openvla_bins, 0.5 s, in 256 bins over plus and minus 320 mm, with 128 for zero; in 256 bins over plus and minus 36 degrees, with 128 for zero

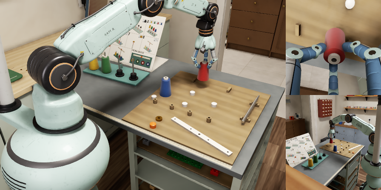R 286 -143 1301, 9 82 57, -68 -36 64, 35, tips 0 -23 146, 23 14 146, -23 13 146. Base. Camera 707, -2 -85 -53

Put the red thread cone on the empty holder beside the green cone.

77 103 131 128 126 127 36 128 129 128 127 127 127 129 127 127 128 128 128
